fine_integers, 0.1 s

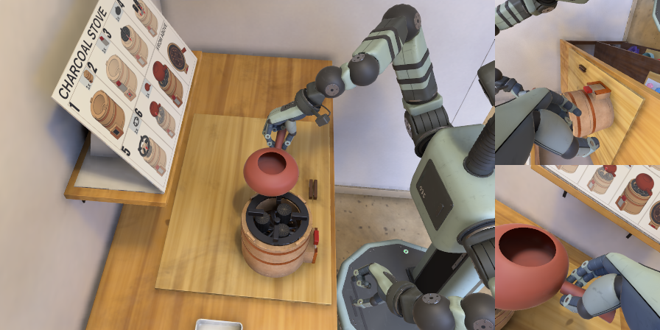R 509 -133 252, 13 30 -95, 93 -37 1, 14, tips 12 24 104, 20 52 106, 5 50 105, -9 36 46. L 410 231 191, 60 -14 -78, 23 97 0, 25, tips 12 -14 104, 13 -65 105, 5 -37 62, -9 -34 56. Base. Camera 694 575 1128, -9 -60 -80, -99 15 0
50862,-13266,25188,-24327,-16438,-4082,1431,1231,2441,10419,2039,5215,10557,523,5047,10450,-907,3616,4641,40979,23128,19131,2891,24589,-945,2465,1220,-1389,10443,1252,-6540,10499,545,-3689,6236,-868,-3376,5564,0,0,0

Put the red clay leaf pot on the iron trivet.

49769,-8397,24903,-25365,-14959,-4480,29,1598,4879,9423,1793,3814,10045,484,4304,10112,-908,3597,4673,40947,23198,19111,2889,24584,-955,2438,1232,-1441,10443,1254,-6557,10501,546,-3690,6247,-870,-3378,5499,-8,7,0
